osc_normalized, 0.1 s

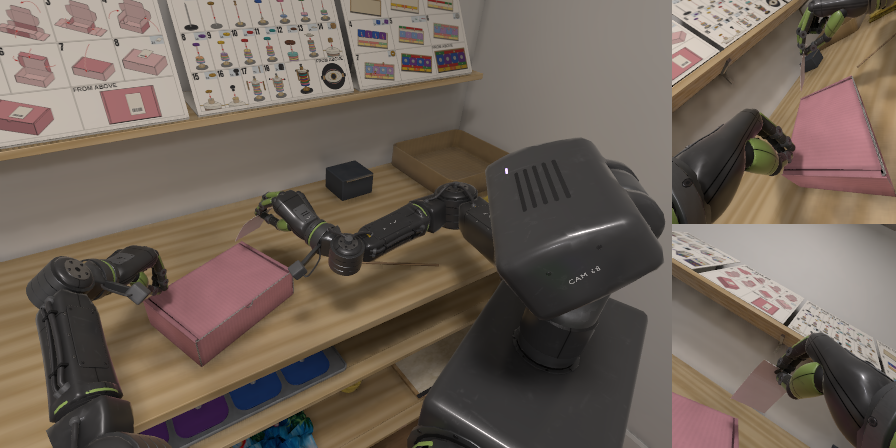R 610 -134 957, 88 -4 -47, 47 -3 88, 0, tips 15 45 122, 23 53 125, 7 53 125, -10 43 56, -22 41 51. L 657 110 893, 13 -31 -94, -40 85 -34, 0, tips 16 -42 123, 24 -50 125, 6 -49 125, -10 -41 60, -22 -40 54. Base. Camera 27 387 1466, 49 -66 -57, -79 -61 2

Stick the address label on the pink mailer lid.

[0.012, 0.143, -0.019, -0.001, 0.003, 0.011, 1.00, 0.000, 0.000, 0.000, 0.000, 0.000, 0.000, 0.000, 0.000, 0.000, 0.000, 0.000, 0.000, 0.000, 0.000, 0.000, 0.006, -0.025, -0.010, -0.013, -0.002, -0.024, 1.00, 0.000, 0.000, 0.000, 0.000, 0.000, 0.000, 0.000, 0.000, 0.000, 0.000, 0.000, 0.000, 0.000, 0.000, 0.000, 0.000, 0.000, 0.000]
